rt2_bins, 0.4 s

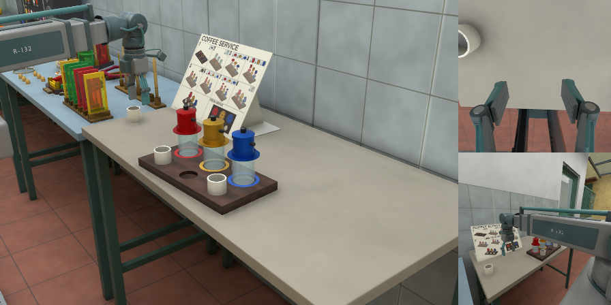R 578 70 116, 0 -1 -100, 9 -100 1, 64. Base. Camera -68 -1295 585, 54 74 -41, 81 -59 -2

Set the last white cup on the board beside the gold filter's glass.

0 146 193 107 128 129 123 85 128 128 128
